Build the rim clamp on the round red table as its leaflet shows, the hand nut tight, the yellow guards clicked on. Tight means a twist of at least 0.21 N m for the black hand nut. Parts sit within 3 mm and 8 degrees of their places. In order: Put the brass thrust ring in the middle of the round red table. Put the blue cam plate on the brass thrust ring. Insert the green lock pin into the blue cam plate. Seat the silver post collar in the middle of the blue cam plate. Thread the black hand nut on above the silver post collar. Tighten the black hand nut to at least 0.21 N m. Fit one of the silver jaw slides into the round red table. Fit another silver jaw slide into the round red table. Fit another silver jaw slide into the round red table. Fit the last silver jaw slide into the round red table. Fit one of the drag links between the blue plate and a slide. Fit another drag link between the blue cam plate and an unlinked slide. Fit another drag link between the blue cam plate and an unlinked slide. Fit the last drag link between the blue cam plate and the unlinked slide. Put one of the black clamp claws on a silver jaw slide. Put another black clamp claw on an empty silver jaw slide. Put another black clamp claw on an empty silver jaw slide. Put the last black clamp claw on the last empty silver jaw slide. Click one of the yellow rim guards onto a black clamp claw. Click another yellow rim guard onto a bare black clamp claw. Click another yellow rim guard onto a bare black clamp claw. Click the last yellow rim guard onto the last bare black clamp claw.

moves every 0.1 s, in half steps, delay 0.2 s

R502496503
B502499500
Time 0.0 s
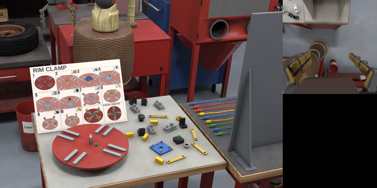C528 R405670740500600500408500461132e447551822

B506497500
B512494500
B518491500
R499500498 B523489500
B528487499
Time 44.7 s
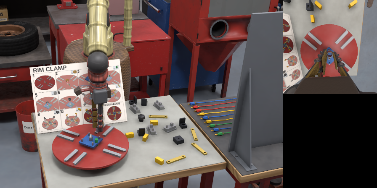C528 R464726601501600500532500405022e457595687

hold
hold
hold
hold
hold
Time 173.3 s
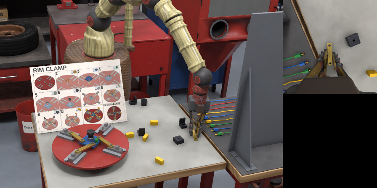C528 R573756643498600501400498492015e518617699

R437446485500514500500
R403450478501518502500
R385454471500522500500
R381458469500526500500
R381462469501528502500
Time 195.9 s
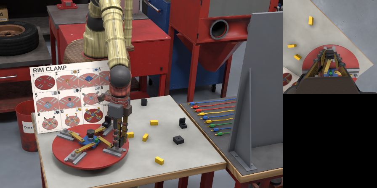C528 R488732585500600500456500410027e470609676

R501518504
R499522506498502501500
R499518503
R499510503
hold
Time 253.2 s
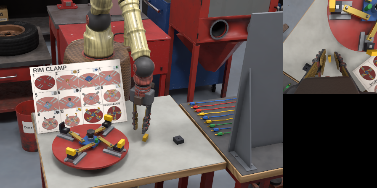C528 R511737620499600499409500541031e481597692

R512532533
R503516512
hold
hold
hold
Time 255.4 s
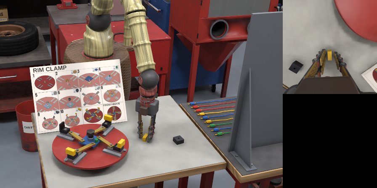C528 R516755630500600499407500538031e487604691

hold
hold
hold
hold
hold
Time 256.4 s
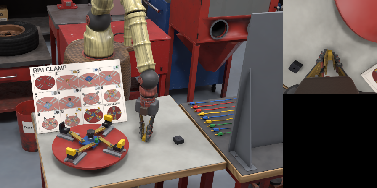C528 R516755630500600499407500537014e487604691

R436430459500502500500
R413436452
R397446458500502500500
R388456469501504502500
R382462478
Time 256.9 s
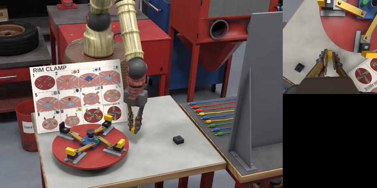C528 R500739621500600499408501539014e478596693

R380468486501502502500
R380470489
R378472490499504503500
R379472492499504503500
R379472495
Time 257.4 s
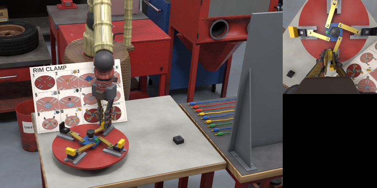C528 R468730616501600500409501541014e461590694

R378472498499502503500
R385476500
R396484502501502502500
R424498505501502502500
R455510504
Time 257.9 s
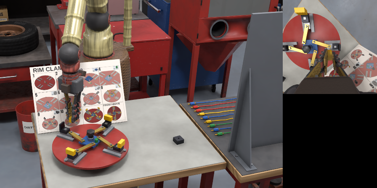C528 R435723615500600499410501543014e445587696

R481508503
hold
hold
hold
hold
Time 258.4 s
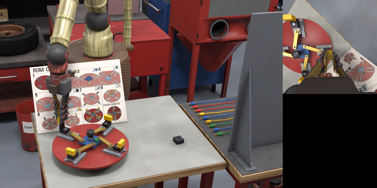C528 R426725615500600500410500544014e440589696

hold
R502498503
hold
hold
R502496503
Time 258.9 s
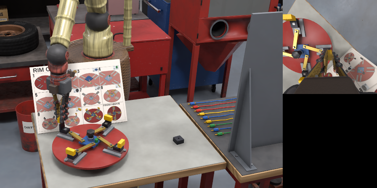C528 R426725615500600500410500544014e440589695

R502496503
hold
R502500503500502500500
R502508503500504500500
R502514503498504501500
R502518503
R502518503
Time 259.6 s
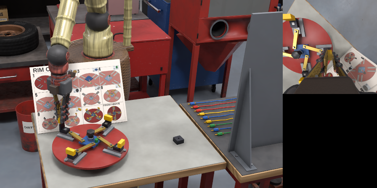C528 R426726615500600500411500545014e440589695

R501516504
R499516503500500500500
R501516502
R501516502
R501518502
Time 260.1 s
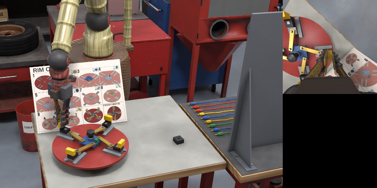C528 R426732615499600500411500546014e440592693

R501520502
hold
R502512503
R502498503
R502492503
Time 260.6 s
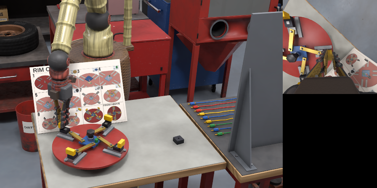C528 R426732615499600500411500546014e440593692

R501490504
R501490504
hold
hold
hold
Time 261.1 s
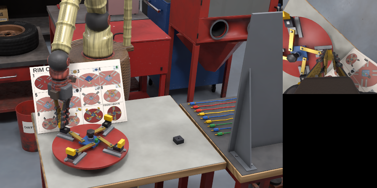C528 R427731615499600500411499546014e440592693

R501500502
R501504502500500500510
hold
hold
hold
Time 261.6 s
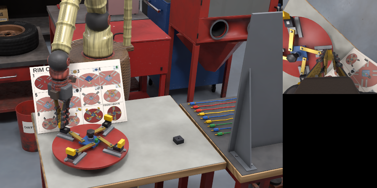C528 R426732615499600500411499546014e440592693

hold
hold
hold
hold
R501478504
R501456504500500500540
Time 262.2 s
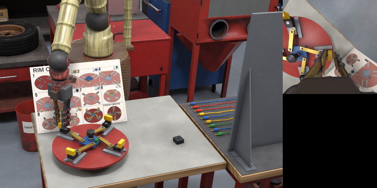C528 R426732615499600500411500546024e440592693

R502428511500500500540
R506414523500500500540
R507412536500500500540
R509422549500500500540
R507442546502500499536
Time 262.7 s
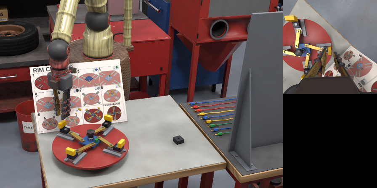C528 R427719617499600499411500546027e441584700

R505464533
R503484515
hold
hold
R501496504
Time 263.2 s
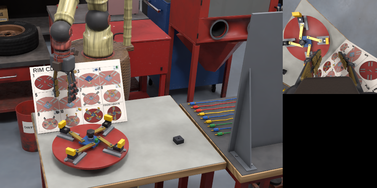C528 R428706626500600499411500546069e443576712

hold
hold
hold
hold
hold
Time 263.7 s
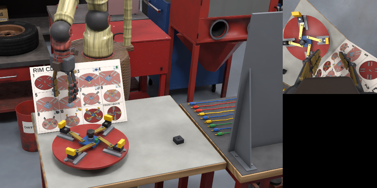C528 R428706626500600500411500546070e443576712

hold
hold
hold
hold
hold
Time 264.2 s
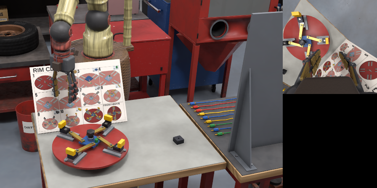C528 R428706626500600500411500546070e443576712

hold
hold
hold
hold
hold
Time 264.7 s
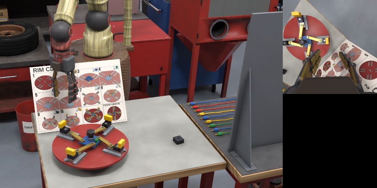C528 R428706626500600500411500546070e443576712

done
